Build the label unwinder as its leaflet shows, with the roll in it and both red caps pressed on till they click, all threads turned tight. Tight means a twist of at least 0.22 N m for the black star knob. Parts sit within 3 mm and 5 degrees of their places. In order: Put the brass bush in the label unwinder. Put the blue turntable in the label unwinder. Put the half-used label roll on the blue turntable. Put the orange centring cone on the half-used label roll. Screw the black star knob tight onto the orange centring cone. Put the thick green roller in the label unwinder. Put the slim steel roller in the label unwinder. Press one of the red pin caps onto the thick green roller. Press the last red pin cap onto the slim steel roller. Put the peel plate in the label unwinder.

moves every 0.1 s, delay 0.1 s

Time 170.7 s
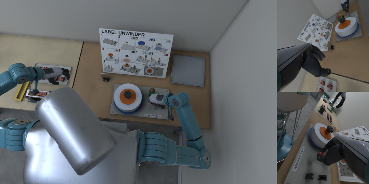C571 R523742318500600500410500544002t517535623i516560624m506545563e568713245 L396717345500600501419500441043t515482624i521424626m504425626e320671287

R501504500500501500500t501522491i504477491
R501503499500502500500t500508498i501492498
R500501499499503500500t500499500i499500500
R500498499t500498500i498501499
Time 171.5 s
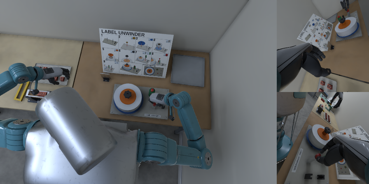C571 R523735318500600500412500547009t517531624i516564625m506545563e570711247 L396717345500600501419500441043t515482624i521424626m504425626e320671287

R500487500t498483500i499517500m500497505
Rt499481501i500519501m500499508
Rt499481501i500519501
R500500500t500483500i500515500m500501505
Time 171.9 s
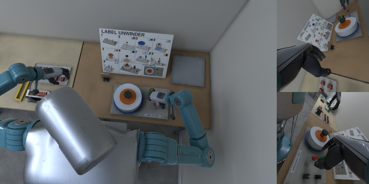C571 R523732317500600500412500547040t515510625i515586626m506543571e571709248 L396717345500600501419500441043t515482624i521424626m504425626e320671287

Ri500508500m500501503
hold
hold
Rt500498500i501502500m500500504
Rt500495500i503505499m499501520
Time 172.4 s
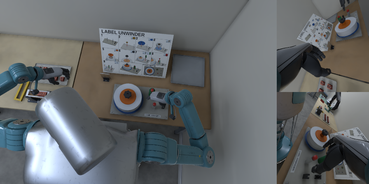C571 R523732318500600500412500547055t515499624i515595626m506544574e571709248 L396717345500600501419500441043t515482624i521424626m504425626e320671287

Rt500492500i505509499m498528544
Rt500491499i505509499m498554546
Rt500493499m499553529
Rm500539508
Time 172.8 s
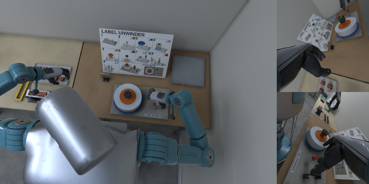C571 R523732318500600500412500547079t515491624i520604625m504566617e571709248 L396717345500600501419500441043t515482624i521424626m504425626e320671287

Rm500518500
hold
hold
hold
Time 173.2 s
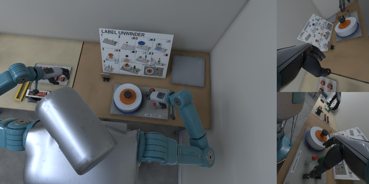C571 R523732318500600500412500547096t515488623i521604625m504605626e571710248 L396717345500600501419500441043t515482624i521424626m504425626e320671287

R494500509500504500500t500507502i500498501m500498500
R486500520500509500500t500513502i500492501m500493500
R476502531500514500500t500516501i500489500m500489499e487516534
R468503539500517500500t500512500i500489500m500489500e478523543
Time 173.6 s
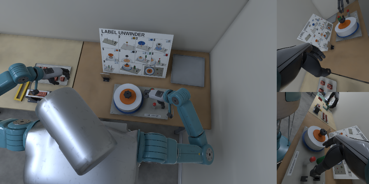C571 R520732321500600500415500553094t515493624i521601626m504603625e570711252 L396717345499600501419500441043t515482624i521424626m504425626e320671287

R463504542500519500500t500509499i500491499m500488500e470524546
R461503541501520500500t500511500i500489500m500487500e465522545
R459502539501520501500t500514500i500488500m500488500e460520543
R457502537501519501500t500513500i500488500m500488500e455517541
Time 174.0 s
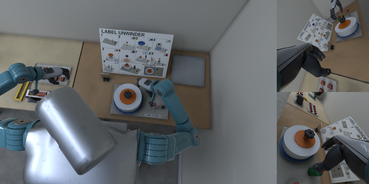C571 R506734338501600499432501573065t515508624i521587625m504588625e559720271 L396717345499600501419500441043t515482624i521424626m504425626e320671287

R455501536501519500500t500510500i500488500m500488500e452512538 L500500500
R454501534501520500500t500509500i500488500m500488500
R453500531501520500500t500509500i500489500m500488500
R451500528500519500500t500507500i500495500m500495500e453497532
